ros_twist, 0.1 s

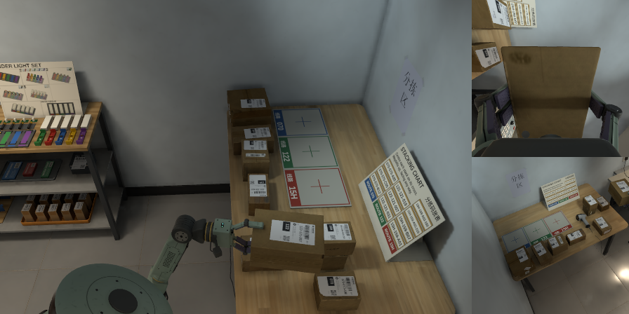R 630 68 380, 64 -77 0, 0 0 100, 108. Base. Camera 70 -435 1438, 49 54 -69, 74 -68 -1

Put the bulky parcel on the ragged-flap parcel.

twist: {linear: {x: 0.064, y: -0.062, z: -0.094}, angular: {x: -0.01, y: -0.05, z: 0.09}}
gripper: {position: 0.101}
cmd_vel: {linear: {x: 0.000, y: 0.000}, angular: {z: 0.00}}
